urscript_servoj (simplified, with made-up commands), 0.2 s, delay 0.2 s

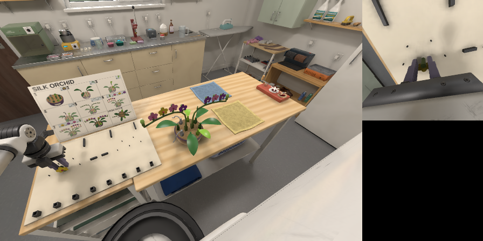R joints -76 89 93 85 91 86 -9, 722 321 39, 1 1 -100, -1 -100 -1, 25. Torso joints 663. Base. Camera 242 -36 606, 62 -31 -72, -45 -89 0
servoj([-1.3310, 1.5546, 1.6312, 1.4900, 1.5909, 1.5030, -0.1550])
rq_move(197)
set_torso([0.663])
set_base([0.000, 0.000, 0.0000])

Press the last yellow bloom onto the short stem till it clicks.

servoj([-1.3296, 1.5430, 1.6429, 1.4892, 1.6022, 1.4895, -0.1570])
rq_move(255)
set_base([0.000, 0.000, -0.0003])
